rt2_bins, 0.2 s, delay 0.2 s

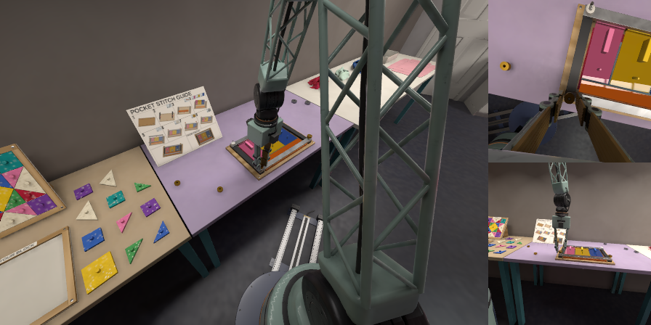R 589 -15 78, 0 0 -100, 50 -87 0, 34. Base. Head -13 48. Camera 57 192 705, 66 -15 -74, -23 -97 0

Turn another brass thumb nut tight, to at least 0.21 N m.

0 128 128 128 128 127 191 206 128 128 128 128 128
